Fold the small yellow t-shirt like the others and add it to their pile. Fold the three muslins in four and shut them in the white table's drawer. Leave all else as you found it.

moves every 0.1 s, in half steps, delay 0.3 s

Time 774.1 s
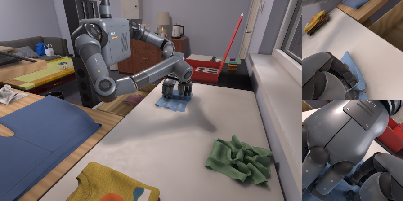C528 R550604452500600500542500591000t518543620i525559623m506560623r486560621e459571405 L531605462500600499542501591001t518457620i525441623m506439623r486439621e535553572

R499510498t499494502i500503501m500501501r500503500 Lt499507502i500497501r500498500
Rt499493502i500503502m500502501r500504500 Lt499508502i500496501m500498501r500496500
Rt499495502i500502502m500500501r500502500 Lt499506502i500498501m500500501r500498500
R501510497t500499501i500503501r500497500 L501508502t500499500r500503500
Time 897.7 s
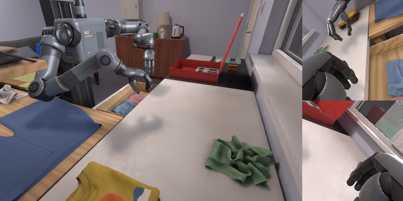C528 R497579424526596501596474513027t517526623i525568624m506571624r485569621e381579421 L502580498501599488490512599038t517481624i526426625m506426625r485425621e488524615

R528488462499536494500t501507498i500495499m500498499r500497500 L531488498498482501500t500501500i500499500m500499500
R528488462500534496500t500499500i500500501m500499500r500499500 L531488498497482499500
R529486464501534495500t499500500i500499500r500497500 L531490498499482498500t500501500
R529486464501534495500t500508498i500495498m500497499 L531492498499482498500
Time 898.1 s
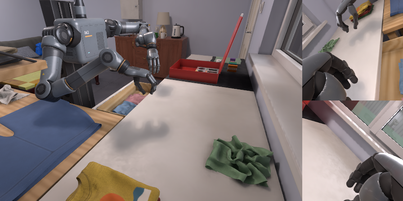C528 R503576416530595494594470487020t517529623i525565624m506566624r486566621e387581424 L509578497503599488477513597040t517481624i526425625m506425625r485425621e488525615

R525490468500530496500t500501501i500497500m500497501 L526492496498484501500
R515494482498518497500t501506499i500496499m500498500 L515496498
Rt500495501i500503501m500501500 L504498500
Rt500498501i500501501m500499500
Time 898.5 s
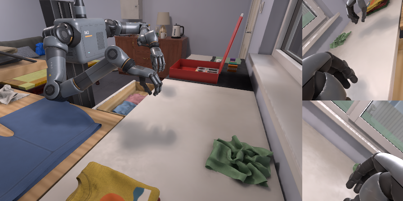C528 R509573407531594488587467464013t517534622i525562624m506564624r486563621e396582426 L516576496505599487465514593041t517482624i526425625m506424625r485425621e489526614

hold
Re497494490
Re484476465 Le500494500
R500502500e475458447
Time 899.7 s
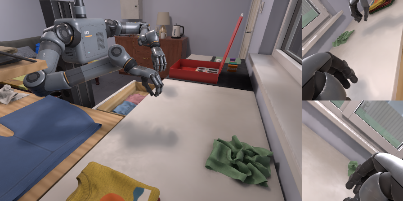C528 R510573407531594486586466462015t517531624i525563625m506563625r486563621e387561406 L517576496505599487464514592041t517482624i526425625m506424625r485425621e489526614

hold
hold
hold
B502500500
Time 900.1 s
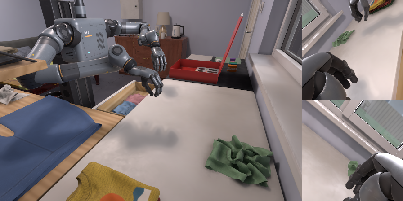C528 R510573406531594486586466462015t517531624i525563625m506563625r486563621e386552402 L516576496505599487464514592041t517482624i526425625m506424625r485425621e489526614

B510500500
B524500500
L506504499500500500500 B539500500
B549500500
B556500500
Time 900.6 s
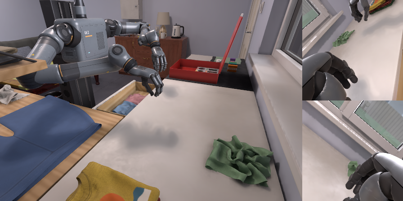C528 R512572406532594486586465462015t517531624i525563625m506563625r486563621e391552400 L518575495505599487464514592041t517482624i526425625m506424625r485425621e494526612

B557500500
B553500500
B546500500
R497498502 B535500500
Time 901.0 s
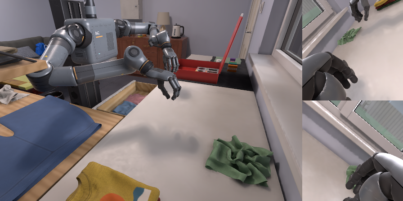C528 R533573397531594486586466462015t517531624i525563625m506563625r486563621e412552392 L540576487505599487464514592041t517482624i526425625m506424625r485425621e515526603

B521500500
hold
hold
hold
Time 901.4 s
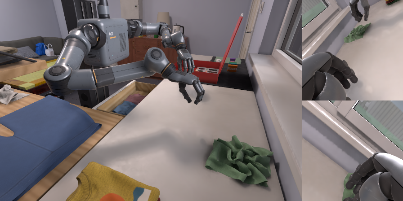C528 R551574390531594487586466462015t517531624i525563625m506563625r486563621e427552386 L558576480504599487464514592041t517482624i526425625m506424625r485424621e530526597

hold
hold
hold
hold
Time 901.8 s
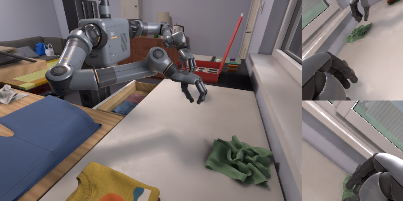C528 R550573390531594486586466462015t517531624i525563625m506563625r486563621e427552386 L557575480505599487464514592041t517482624i526425625m506424625r485424621e530526598

R516510481499496498500 L501500509
R535524461499492498500 L503502517503500501500
R542532454499490498500 L506502517504500502500
R542530454499492498500 L504502519504500502500
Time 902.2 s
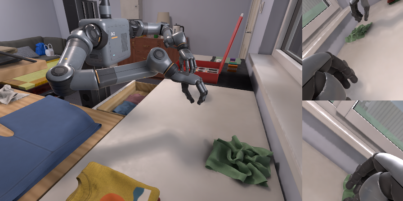C528 R551573390532594486586466463015t517531624i525563625m506563625r486563621e428553386 L557576480505599487464514592041t517482624i526424625m506424625r485424621e529526598

R540528455498492497500 L502502520503500501500
R540526455498490497500 L502500520503500501500
R540530455498490497500 L504500519503500501500
R541530456500492496500 L503502517504500502500
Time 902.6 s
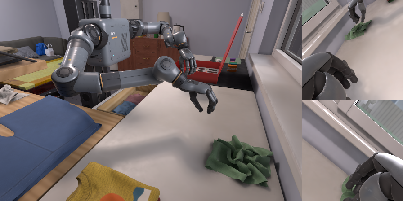C528 R560580379533594488588465468015t517531624i525563625m506563625r486563621e434554387 L558576484504599489464511593041t517482624i526424625m506424625r485424621e528523600

R533540466 L502504515505500501500
R523548477 L501504513505500501500
R517552482 L498506513
R515548486 L499506510504500502500
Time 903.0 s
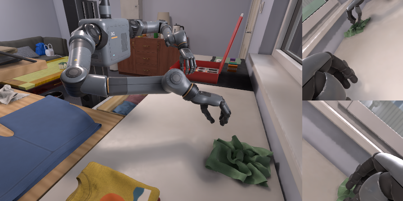C528 R569586370536593490589462475015t517531624i525563625m506563625r486563621e441555388 L559577489503600492464509593041t517482624i526424625m506424625r485424621e526521602

R509530492498500501500 L500504507
R502510496
hold
hold
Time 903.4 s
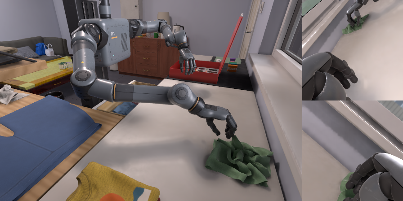C528 R573597366536593490589463475015t517531624i525563625m506563625r486563621e446558391 L559578491502600495464505593041t517482624i526424625m506424625r485424621e526521603

hold
hold
R501506497
R501512495
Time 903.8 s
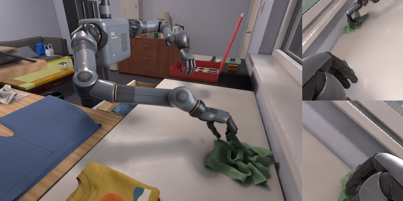C528 R573598366536593489589463475015t517531624i525563625m506563625r486563621e445559391 L559578491502600495464505593041t517482624i526424625m506424625r485424621e526521603

R500516493
R499516491
hold
hold
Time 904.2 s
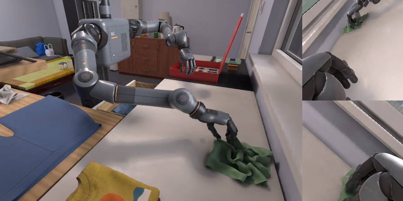C528 R573600365536593489589463475015t517531624i525563625m506563625r486563621e446559391 L559578491502600495464505593041t517482624i526424625m506424625r485424621e526521603

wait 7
R500502500
hold
R500502500
R502504499
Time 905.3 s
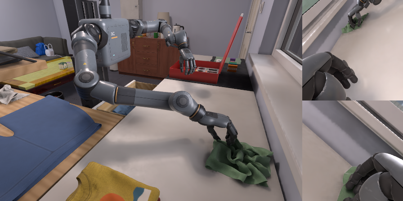C528 R573601364536593489589463475015t517531624i525563625m506563625r486563621e446560392 L559578491502600495464505593041t517482624i526424625m506424625r485424621e526521603

hold
R500504500
hold
R502504499502500499500
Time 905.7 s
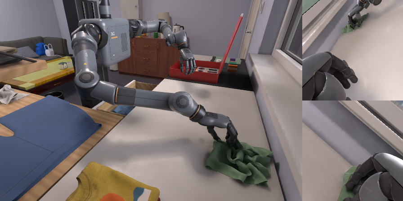C528 R573601364536593489589463475015t517531624i525563625m506563625r486563621e447560392 L559578491502600495464505593041t517482624i526424625m506424625r485424621e526521603

Rt499498500
hold
hold
R500504500
Rt500498500
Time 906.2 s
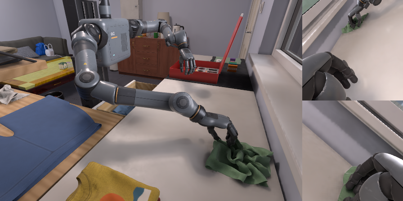C528 R574602364536593490589462475015t516532623i525563625m506563625r486563621e447560392 L559578491502600495464505593041t517482624i526424625m506424625r485424621e526521603

hold
Rt500497501
Rt500497501
hold
R498504508500498500500
R497504523
R497504534500496500500
R498506539t501497501
R497506537500496500500t501496501
R497508537501496502500
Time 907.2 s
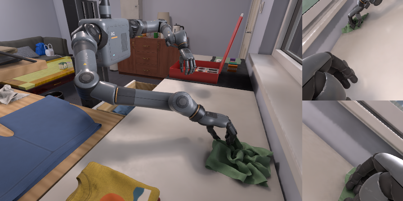C528 R573602367537593490589462476015t516531623i525563625m506563625r486563621e446561392 L559578491502600495464505593041t517482624i526424625m506424625r485424621e526521603

R497508537501496502500
R498508539500496500500
R498508539500496500500t501495501
R495508538
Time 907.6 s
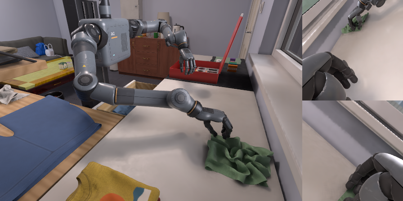C528 R573602375537593491590462478014t517532623i525563625m506563625r486563621e444563393 L559578491502600495464505593041t517482624i526424625m506424625r485424621e526521603

R495510538501496502500
R497510537t501494501
R497508537500496500500
R496510540500496500500t501493502
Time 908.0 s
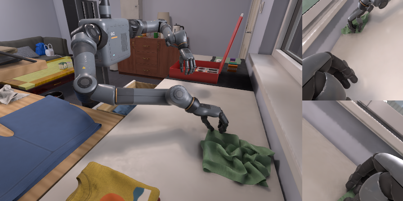C528 R572602383537593492591462481014t517532623i525563625m506563625r486563621e443565395 L559578491502600495464505593041t517482624i526424625m506424625r485424621e526521603

R496510540501496502500
R496510540501496502500t501493502
R497510537501496502500
R495510538501496502500t501492501
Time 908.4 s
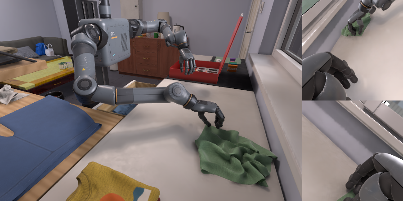C528 R572602391537593493591462484014t517532623i525563625m506563625r486563621e442568396 L559578491502600495464505593041t517482624i526424625m506424625r485424621e526521603

R495510538500496500500
R496510540500496500500
R493510539
R489510539501496502500
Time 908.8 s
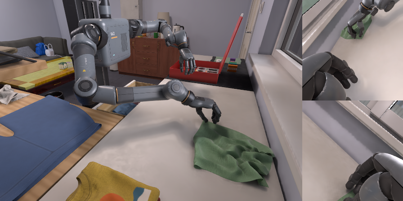C528 R571602399537593494592463487015t517531623i525563625m506563625r486563621e441570397 L559578491502600495464505593041t517482624i526424625m506424625r485424621e526521603

R486510539
R483512538503496501500t502493502
R483512538503496501500
R486512539500496500500
